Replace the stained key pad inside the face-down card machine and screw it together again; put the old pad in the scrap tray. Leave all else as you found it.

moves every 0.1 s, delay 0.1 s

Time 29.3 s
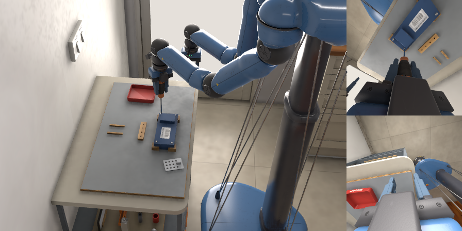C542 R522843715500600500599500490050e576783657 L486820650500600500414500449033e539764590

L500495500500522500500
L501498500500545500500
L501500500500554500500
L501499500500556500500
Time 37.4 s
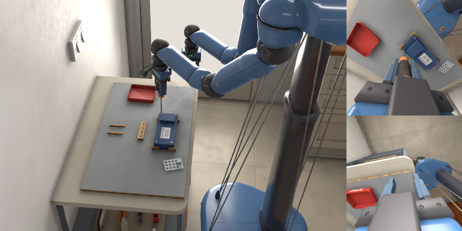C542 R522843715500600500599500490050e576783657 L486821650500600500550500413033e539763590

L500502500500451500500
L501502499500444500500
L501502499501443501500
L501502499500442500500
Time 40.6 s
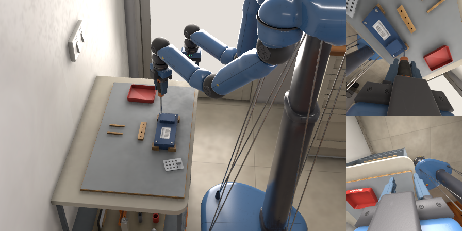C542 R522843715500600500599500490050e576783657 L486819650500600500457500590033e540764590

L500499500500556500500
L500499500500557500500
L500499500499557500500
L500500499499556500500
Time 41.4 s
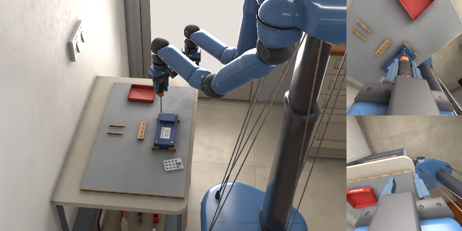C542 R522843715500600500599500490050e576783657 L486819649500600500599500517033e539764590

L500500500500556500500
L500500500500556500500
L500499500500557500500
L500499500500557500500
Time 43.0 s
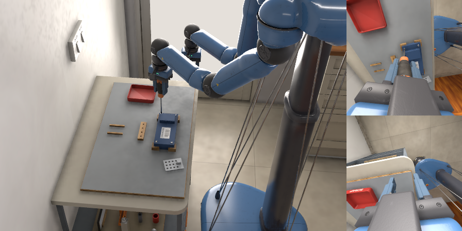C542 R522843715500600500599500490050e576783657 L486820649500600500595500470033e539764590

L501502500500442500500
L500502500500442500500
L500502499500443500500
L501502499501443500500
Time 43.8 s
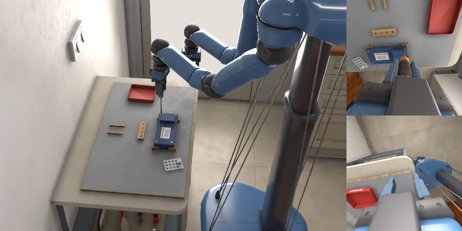C542 R522843715500600500599500490050e576783657 L486820649500600500514500599033e539764590

L500502500500443500500
L500502500500443500500
L500502500500442500500
L501502500500442500500
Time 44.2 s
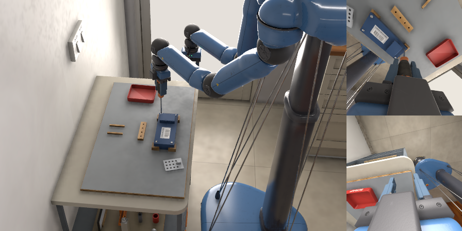C542 R522843715500600500599500490050e576783657 L486820650500600500433500575033e539763590

L501502500500442501500
L501502500500442501500
L500502499501442500500
L500502499501443500500
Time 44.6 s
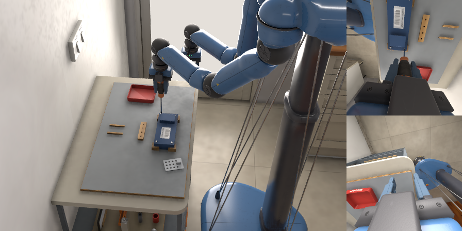C542 R522843715500600500599500490050e576783657 L486820650500600500401500486033e539764590

L500502500500447500500
L500498500500466500500
L500495500500491500500
L500495500500522500500
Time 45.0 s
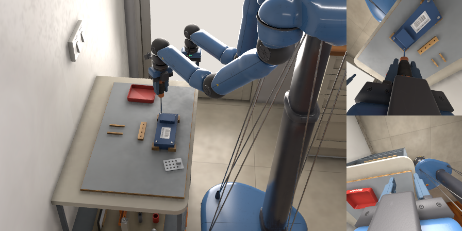C542 R522843715500600500599500490050e576783657 L486819650500600500413500450033e539764590

L501497500500545500500
L501499499500554500500
L501500500500556500500
L500500500500557500500
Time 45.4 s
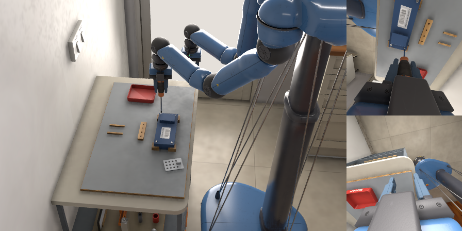C542 R522843715500600500599500490050e576783657 L487819650500600500403500525033e540764590

L500499500500557500500
L500499500500557500500
L500500499500556500500
L500500499500556500500
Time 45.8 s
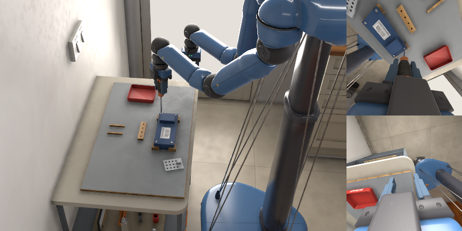C542 R522843715500600500599500490050e576783657 L486819650500600500456500590033e540764589

L500499500500556500500
L500499500499556500500
L500499500499557500500
L500499500500557500500
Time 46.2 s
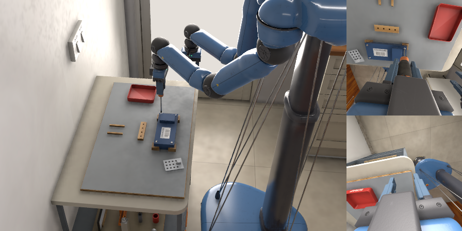C542 R522843715500600500599500490050e576783657 L486819650500600500550500587033e539764590

L500500499500557500500
L500500499500557500500
L500499500500556500500
L500499500500556500500
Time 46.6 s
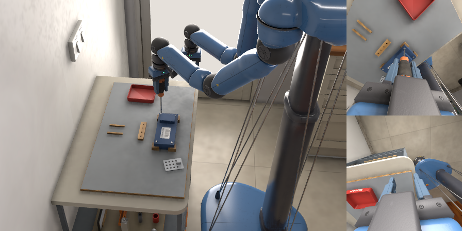C542 R522843715500600500599500490050e576783657 L486819649500600500596500528033e539764590

L500500500500557500500
L500500500500557500500
L500499500500556500500
L500499500500556500500
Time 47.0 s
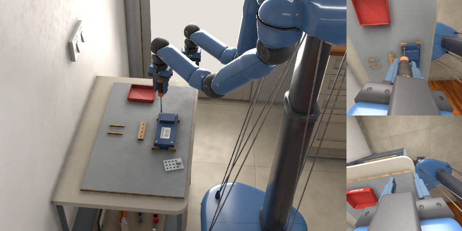C542 R522843715500600500599500490050e576783657 L486819649500600500577500436033e539764590

L500500500500553500500
L500504500500533500500
L500506500
L501504500
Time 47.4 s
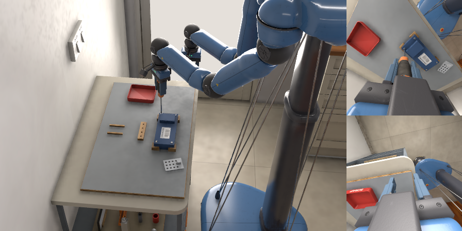C542 R522843715500600500599500490050e576783657 L486820650500600500546500411033e539763590

hold
hold
L500502500500500500500
L500502500500496500500
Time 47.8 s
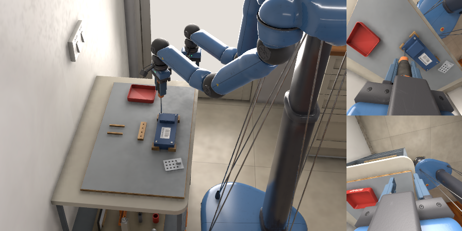C542 R522843715500600500599500490050e576783657 L486820650500600500546500411033e539763590

L500502500500476500500
L500502499500455500500
L501502499501446500500
L501502499500444500500
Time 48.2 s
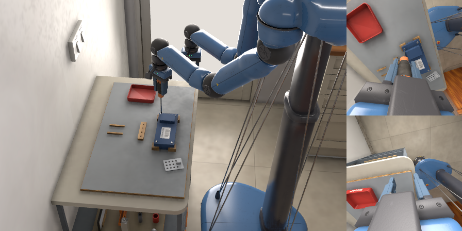C542 R522843715500600500599500490050e576783657 L486820649500600500591500458033e539764590

L501502500500444500500
L500502500500444500500
L500502500500444500500
L501502499500444500500
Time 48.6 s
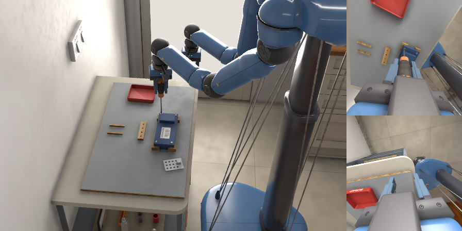C542 R522843715500600500599500490050e576783657 L486820649500600500595500530033e539763590

L501502499500444500500
L501502500500444500500
L501502500500443500500
L501502500500443500500
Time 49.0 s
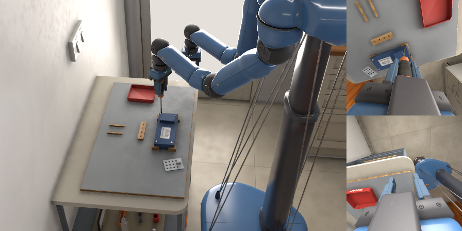C542 R522843715500600500599500490050e576783657 L486820650500600500530500595033e539764590

L500502500500444500500
L500502500500444500500
L501502499501444500500
L501502499501444500500
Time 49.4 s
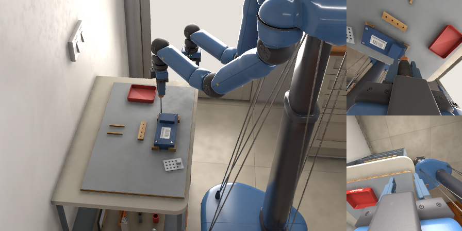C542 R522843715500600500599500490050e576783657 L486820650500600500459500591033e539764590

L500502500500444500500
L500502500500444500500
L500502500500444500500
L500502500500443500500
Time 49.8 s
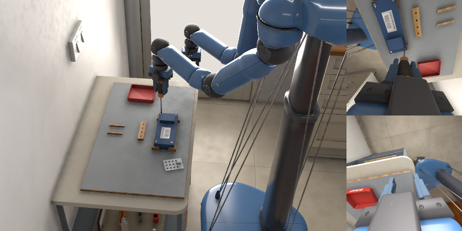C542 R522843715500600500599500490050e576783657 L486820650500600500402500519033e539764590

L500502500500443500500
L501502500500448500500
L501502499500468500500
L501502499500488500500
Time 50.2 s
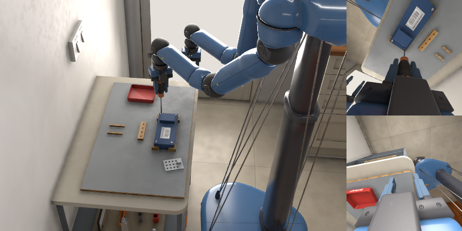C542 R522843715500600500599500490050e576783657 L486820650500600500408500460033e539764590

hold
hold
L500497500
L501491500500503500500
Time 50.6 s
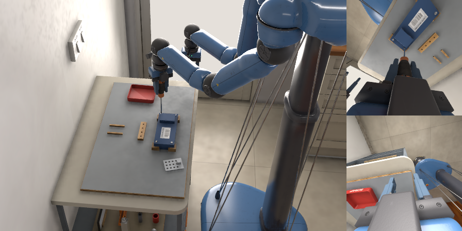C542 R522843715500600500599500490050e576783657 L486820650500600500409500459033e539764590

L501486500500523500500
L502485499500544500500
L503490499500552500500
L504497499500554500500
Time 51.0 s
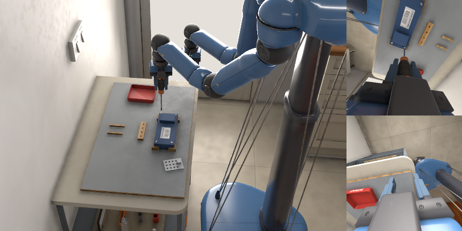C542 R522843715500600500599500490050e576783657 L487814649500600500401500513033e540764590

L504499500500555500500
L505499500500555500500
L506500499500555500500
L507500499499555500500
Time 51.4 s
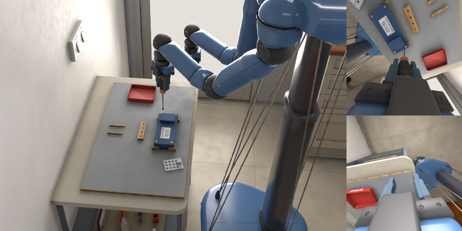C542 R522843715500600500599500490050e576783657 L490815649500600500453500589033e541765589

L508499499499555500500
L509500498500555500500
L509500498500555500500
L509499499500555500500
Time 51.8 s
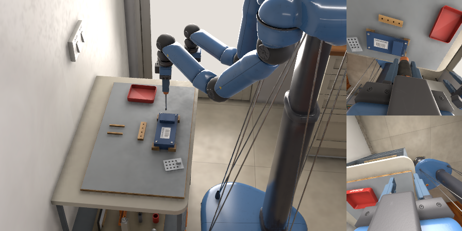C542 R522843715500600500599500490050e576783657 L493814649499600500525500597033e544767588

L509500499499555500500
L510500498499556500500
L510499499500556499500
L509499499500555499500
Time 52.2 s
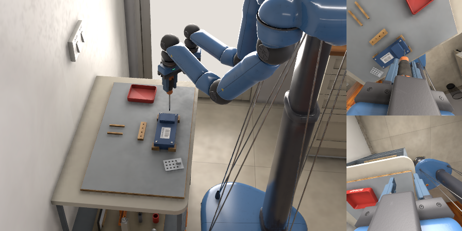C542 R522843715500600500599500490050e576783657 L498814648500600500594500535033e546769586

L508500499500555500500
L508500499500556500500
L508499499500555500500
L508500499500555500500
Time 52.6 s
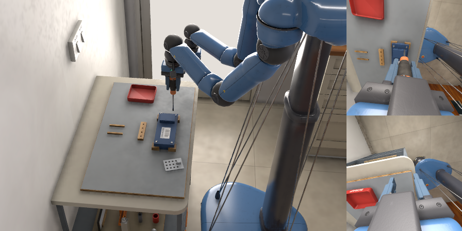C542 R522843715500600500599500490050e576783657 L501814648500600500593500462033e548770585

L507500499500555500500
L505500499500555500500
L504501500500555500500
L504503500500555500500
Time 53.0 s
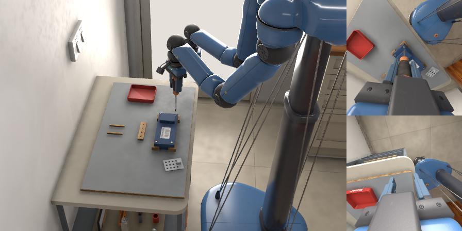C542 R522843715500600500599500490050e576783657 L503815647500600500533500406033e550771584

L503504500500554500500
L501504500500550500500
L501503500500531500500
L501501500500511500500
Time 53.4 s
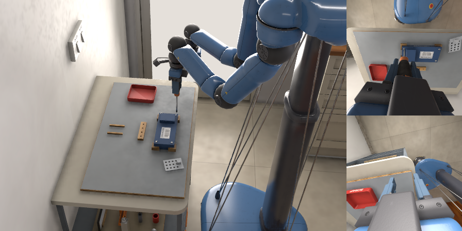C542 R522843715500600500599500490050e576783657 L504817648500600500465500406033e550771584

hold
L500499500
hold
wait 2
L497506501500501500500
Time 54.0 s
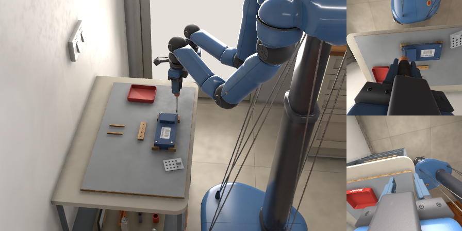C542 R522843715500600500599500490050e576783657 L504817648500600500464500407033e550771584

L495512501
L496511501
L498508501501499500500
L500504500501491500500
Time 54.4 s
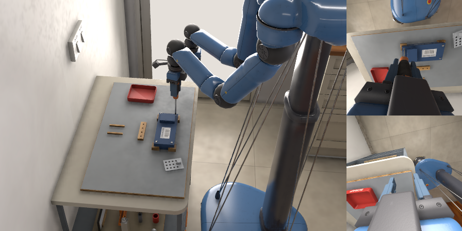C542 R522843715500600500599500490050e576783657 L502821648500600500464500407033e550771584

L500502499500484501500
L500502500500489500500
L500502500500496500500
hold
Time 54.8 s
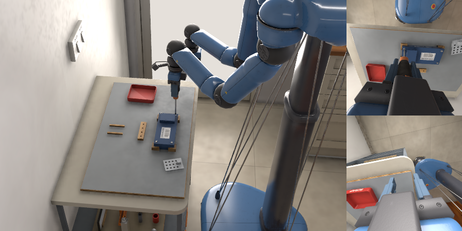C542 R522843715500600500599500490050e576783657 L502821648500600500478500402033e550771584

hold
L500502499500477500500
L500502499500454500500
L500502499500446500500
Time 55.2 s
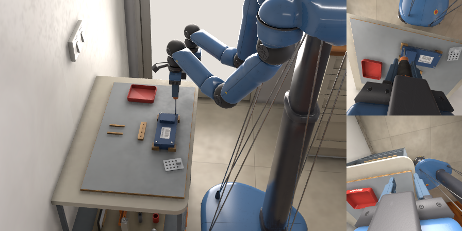C542 R522843715500600500599500490050e576783657 L502821648500600500522500403033e550771584

L500502500500445500500
L500502500500446500500
L500502500500446500500
L500502499500445500500
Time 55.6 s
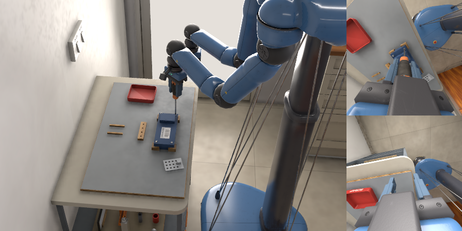C542 R522843715500600500599500490050e576783657 L502821648500600500587500450033e550771584

L500502499500445501500
L500502500500445501500
L500502500500446500500
L500502499500446500500
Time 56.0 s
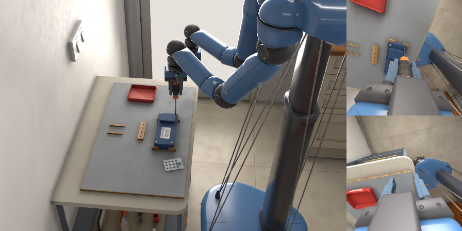C542 R522843715500600500599500490050e576783657 L503821648500600500598500520033e550771584

L500502499501445501500
L500502500500445501500
L500502500500445500500
L500502500500445500500
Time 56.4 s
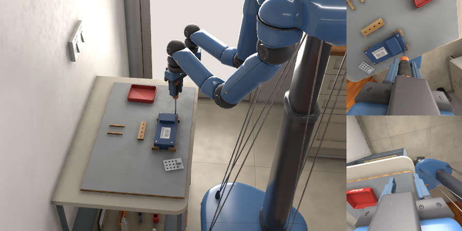C542 R522843715500600500599500490050e576783657 L503821648500600500551500586033e550771584

L500502500500446501500
L500502500500446501500
L500502500500445500500
L500502499500445500500
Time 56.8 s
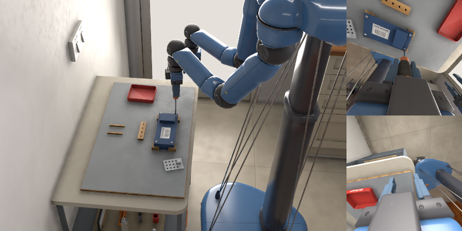C542 R522843715500600500599500490050e576783657 L503821648500600500471500596033e550771584

L500502499500446501500
L500502500500446501500
L500502500500445500500
L500502499500445500500
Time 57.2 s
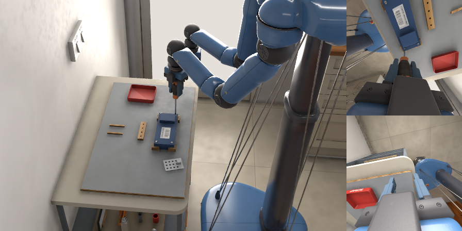C542 R522843715500600500599500490050e576783657 L503821648500600500406500534033e550771584

L500502499500445500500
L500502500500445500500
L500502500500450500500
L500498500500469500500
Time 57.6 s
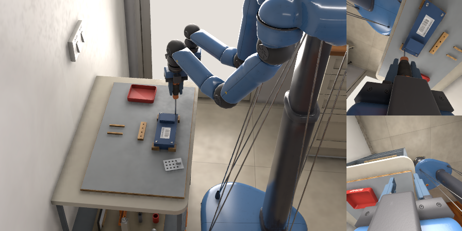C542 R522843715500600500599500490050e576783657 L503821648500600500406500465033e550771584

L500495499500493500500
L500495500500522500500
L500498500500545500500
L501499500500554500500
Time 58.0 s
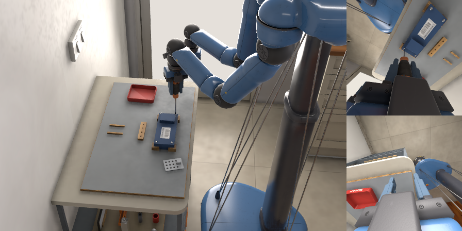C542 R522843715500600500599500490050e576783657 L503820648500600500400500491033e550771584

L501499499500556500500
L500499499500556500500
L500500500500556500500
L500500500500556500500
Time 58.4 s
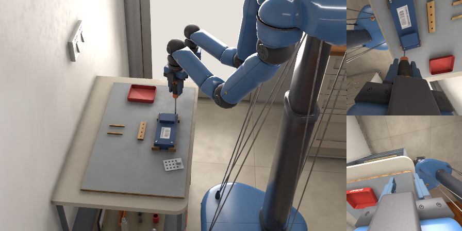C542 R522843715500600500599500490050e576783657 L503820648500600500428500570033e550771584

L500499500500557500500
L500499499500557500500
L500499499500557500500
L500500500500556500500
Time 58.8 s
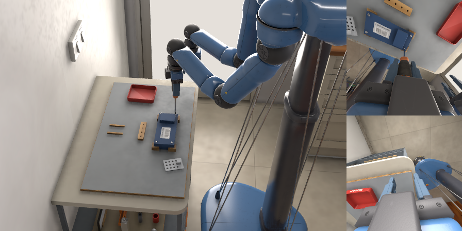C542 R522843715500600500599500490050e576783657 L503819648500600500508500600033e550771584

L500500500500556500500
L500500500500556500500
L500499500500557500500
L500499500500557500500
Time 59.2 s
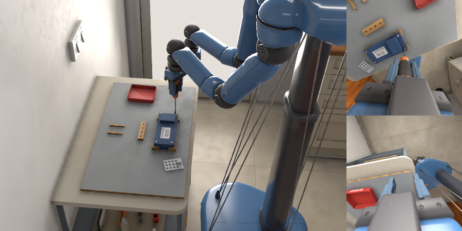C542 R522843715500600500599500490050e576783657 L502820648500600500587500549033e550771584

L500499500500556500500
L500500499500556500500
L500500500500557501500
L500500500500557501500
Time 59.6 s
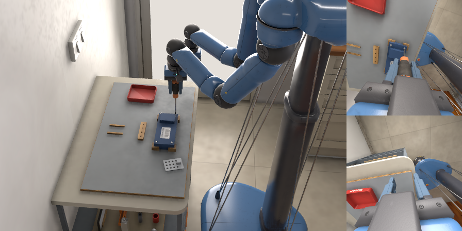C542 R522843715500600500599500490050e576783657 L502820648500600500597500476033e550771584

L500499500500556500500
L500499500499556500500
L500500500500553500500
L500503500500533500500
